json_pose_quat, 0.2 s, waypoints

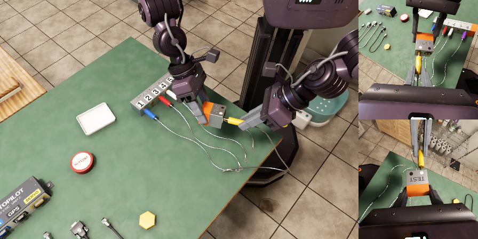R 398 -298 173, 38 43 -82, 92 -24 30, 50. L 435 -199 186, 1 -62 -78, -94 26 -22, 14. Camera 809 -317 757, -55 -7 -83, -6 100 -4
{"right": {"position": [0.398, -0.298, 0.173], "rotation": [0.044, -0.730, -0.614, -0.298], "gripper": 0.050}, "left": {"position": [0.435, -0.199, 0.186], "rotation": [0.185, 0.542, -0.773, 0.273], "gripper": 0.014}}

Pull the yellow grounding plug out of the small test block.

{"right": {"position": [0.396, -0.309, 0.174], "rotation": [0.041, -0.736, -0.608, -0.293], "gripper": 0.040}, "left": {"position": [0.439, -0.189, 0.185], "rotation": [0.173, 0.546, -0.776, 0.264], "gripper": 0.000}}
